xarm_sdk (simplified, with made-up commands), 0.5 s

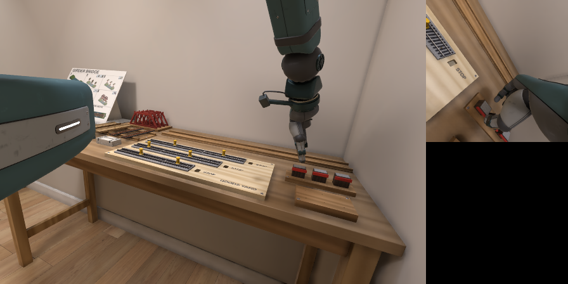R 547 394 68, 18 -27 -95, 42 89 -18, 21, tips 15 22 124, 15 72 125, 6 43 74. Base. Camera 280 -81 226, 6 96 -27, 100 -4 8
arm.set_servo_cartesian([547.1, 393.9, 67.9, -169.5, 15.6, 157.8])
arm.set_gripper_position(185)
arm.move_thumb(15.3, 21.9, 124.0)
arm.move_index(15.0, 72.3, 125.5)
arm.move_middle(6.1, 43.2, 74.0)
base.move(0.0, 0.0, 0.0)

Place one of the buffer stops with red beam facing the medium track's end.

arm.set_servo_cartesian([545.2, 391.9, 39.9, -169.6, 15.7, 157.8])
arm.set_gripper_position(184)
arm.move_thumb(15.4, 21.7, 124.0)
arm.move_index(14.8, 72.1, 125.5)
arm.move_middle(6.1, 43.2, 74.2)
base.move(0.1, 0.0, 0.0)
